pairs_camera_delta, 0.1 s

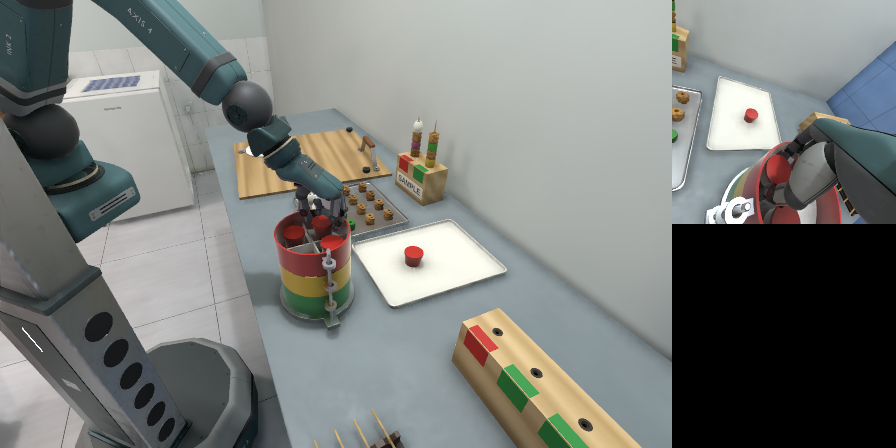R -26 -6 653, 0 75 66, 93 24 -27, 22, tips 15 21 124, 15 73 125, 6 43 69. Base. Camera 1382, -2 -81 -58

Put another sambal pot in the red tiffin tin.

position x=+0 y=+6 z=+5 rotation rx=-0.1 ry=+0.1 rz=+0.0 grip=-3 thumb thumb_x=+0 thumb_y=+1 thumb_z=+0 index index_x=+0 index_y=-2 index_z=+0 middle middle_x=+0 middle_y=+0 middle_z=+0 | base forward=+0 left=+0 turn_left=+0.0
